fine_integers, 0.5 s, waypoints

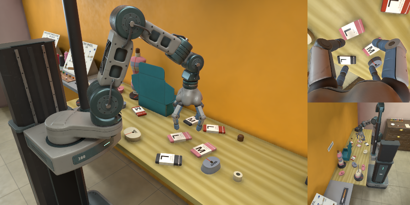R 346 400 138, 0 0 -100, 98 -18 0, 106, tips 0 -63 157, 62 0 158, 0 62 158, -62 0 158. Base. Camera 795 -311 634, -60 66 -44, 74 67 -1
34620,39973,13830,24088,20137,-39,10608,0,-6267,15730,6248,0,15774,0,6242,15777,-6226,0,15779,0,0,0

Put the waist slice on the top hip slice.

44715,39986,11069,28578,13078,66,10659,0,-6288,15776,6259,0,15731,0,6280,15777,-6201,0,15809,14,0,3
